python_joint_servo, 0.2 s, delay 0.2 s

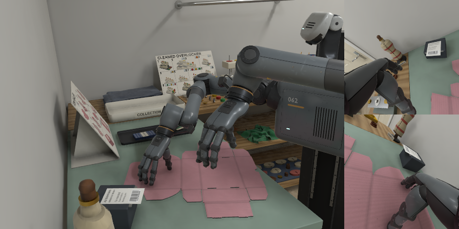R joints 1 90 -11 126 62 -48 34, 532 -343 17, 3 -1 -100, 98 20 3, 96, tips 17 -13 122, 29 106 123, 6 107 125, -18 107 121. L joints 107 46 -74 85 -101 83 -117, 574 -33 226, 0 0 -100, -100 0 0, 96, tips 17 13 122, 29 -106 123, 6 -107 125, -18 -107 121. Torso joints 460. Base. Camera 1119 421 581, -62 -71 -33, -74 67 -5
right.servo_j([0.024, 1.563, -0.198, 2.193, 1.088, -0.843, 0.595])
right.gripper.move(0.096)
right.move_thumb(0.017, -0.013, 0.122)
right.move_index(0.029, 0.106, 0.123)
right.move_middle(0.006, 0.107, 0.125)
right.move_ring(-0.018, 0.107, 0.121)
left.servo_j([1.871, 0.806, -1.292, 1.486, -1.755, 1.443, -2.038])
left.gripper.move(0.096)
left.move_thumb(0.017, 0.013, 0.122)
left.move_index(0.029, -0.106, 0.123)
left.move_middle(0.006, -0.107, 0.125)
left.move_ring(-0.018, -0.107, 0.121)
torso.move(0.460)
base.move(0.000, 0.000, 0.000)

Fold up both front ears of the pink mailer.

right.servo_j([0.050, 1.554, -0.215, 2.182, 1.111, -0.840, 0.553])
right.move_index(0.029, 0.106, 0.124)
left.servo_j([1.871, 0.806, -1.292, 1.485, -1.755, 1.443, -2.038])
